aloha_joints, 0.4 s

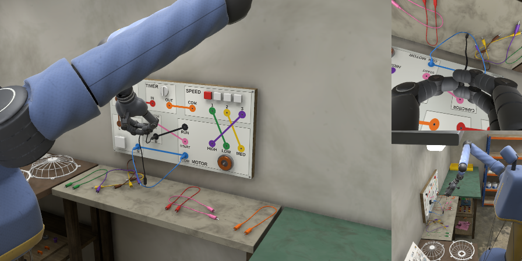R joints 122 31 -114 132 -67 -20 82, 707 -69 1098, 57 9 -82, -26 96 -7, 0, tips 0 -9 159, 15 3 160, -15 5 161. Torso joints 699. Base. Camera -398 -933 1526, 83 48 -29, 50 -87 -1
[2.122, 0.538, -1.983, 2.300, -1.171, -0.345, 1.435, 0.00, 0.000, -0.009, 0.159, 0.015, 0.003, 0.160, -0.015, 0.005, 0.161, 0.699, 0.000, 0.000, 0.000]

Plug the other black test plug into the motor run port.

[2.123, 0.536, -1.983, 2.300, -1.173, -0.346, 1.439, 0.00, 0.000, -0.002, 0.155, 0.015, -0.001, 0.157, -0.015, -0.002, 0.158, 0.700, 0.000, 0.000, 0.000]
